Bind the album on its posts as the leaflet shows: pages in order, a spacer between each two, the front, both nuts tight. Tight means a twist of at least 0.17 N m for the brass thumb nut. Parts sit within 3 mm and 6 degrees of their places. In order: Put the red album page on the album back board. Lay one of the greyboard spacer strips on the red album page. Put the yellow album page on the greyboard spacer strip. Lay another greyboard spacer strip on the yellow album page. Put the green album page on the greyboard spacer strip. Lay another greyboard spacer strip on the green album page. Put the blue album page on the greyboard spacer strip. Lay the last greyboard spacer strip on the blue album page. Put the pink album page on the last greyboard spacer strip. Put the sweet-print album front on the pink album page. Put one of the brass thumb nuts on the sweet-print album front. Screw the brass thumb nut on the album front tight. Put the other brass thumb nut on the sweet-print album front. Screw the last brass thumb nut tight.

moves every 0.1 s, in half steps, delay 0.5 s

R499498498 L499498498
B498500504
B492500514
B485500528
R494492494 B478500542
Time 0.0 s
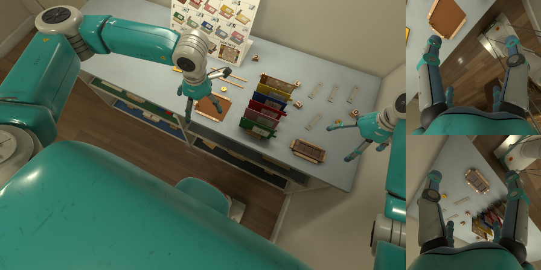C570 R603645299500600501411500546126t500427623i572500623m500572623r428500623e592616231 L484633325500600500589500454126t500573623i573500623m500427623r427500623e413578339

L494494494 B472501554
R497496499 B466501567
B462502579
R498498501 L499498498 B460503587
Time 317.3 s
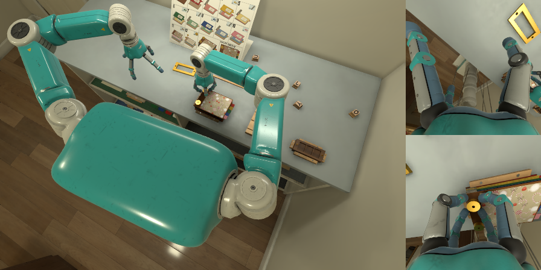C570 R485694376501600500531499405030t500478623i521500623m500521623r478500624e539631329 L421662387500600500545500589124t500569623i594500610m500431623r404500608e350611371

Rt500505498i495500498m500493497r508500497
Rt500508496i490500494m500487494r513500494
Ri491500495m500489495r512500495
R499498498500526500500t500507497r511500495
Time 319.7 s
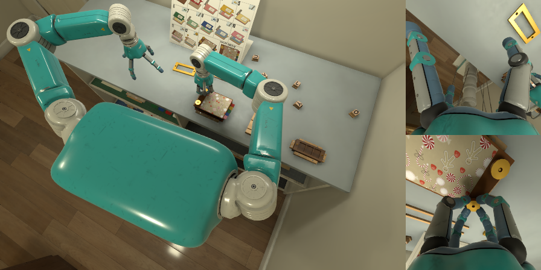C570 R485694376500600499441500581019t500484624i516500623m500516623r484500623e539636328 L421662387500600500545500589124t500569623i594500610m500431623r404500608e350611371

R499496498502618499500i491500496r510500496
R499496498501616497500r509500496
R499498498499616498500
R499498498500616500500
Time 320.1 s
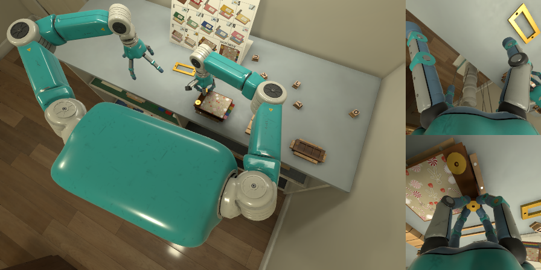C570 R485694376500600500511500599019t500484623i516500623m500516623r484500623e539638328 L421662387500600500545500589124t500569623i594500610m500431623r404500608e350611371

R499496498502616499500m500490495e498512497
R499498498502598499500
R499498498502566499500
R499496498500534500500
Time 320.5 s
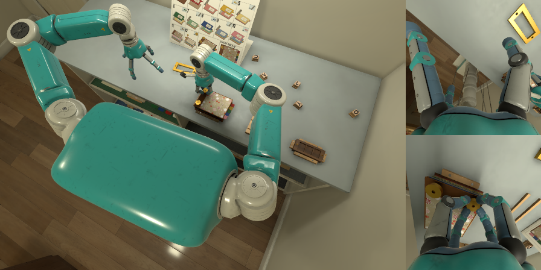C570 R485694376500600500582500557019t500484623i516500623m500516623r484500623e538641327 L421662387500600500545500589124t500569623i594500610m500431623r404500608e350611371

hold
hold
hold
R499496498500502500500t500504498i496500498m500495498r505500498
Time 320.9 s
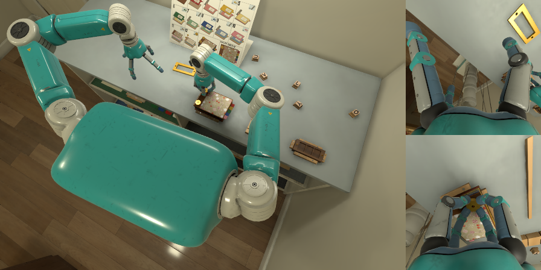C570 R485694376500600500596500474019t500484623i516500623m500516623r483500623e538644326 L421662387500600500545500589124t500569623i594500610m500431623r404500608e350611371

R499496498500496500500t500501500i499500500m500499500r501500500
R499498498500456500500t500498500i501500500m500501500r498500500
R501498497500414500500t500497500i503500500m500503500r497500500
R501498497500396500500t500496500i504500500m500504500r496500500e505484504
